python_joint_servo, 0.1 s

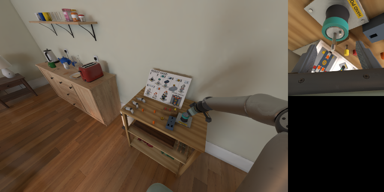R joints 16 31 31 105 3 23 126, 613 150 921, 36 34 -87, -84 52 -14, 70. Torso joints 463. Base. Camera 6 193 1486, 67 39 -63, 51 -86 0
arm.servo_j([0.276, 0.542, 0.547, 1.835, 0.046, 0.401, 2.195])
arm.gripper.move(0.070)
torso.move(0.463)
base.move(0.000, 0.000, 0.000)

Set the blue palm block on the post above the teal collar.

arm.servo_j([0.265, 0.530, 0.570, 1.784, -0.066, 0.538, 2.012])
